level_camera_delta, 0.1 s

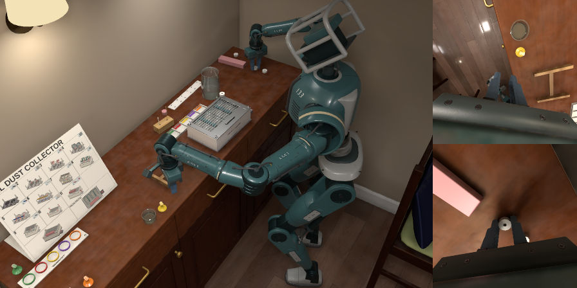R 157 1345 1959, 0 100 0, 90 0 43, 24. L -198 1206 1029, 0 100 0, -44 0 90, 20. Base. Camera 1359, -2 70 72, 100 4 0

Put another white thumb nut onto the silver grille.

R500493500500500500476
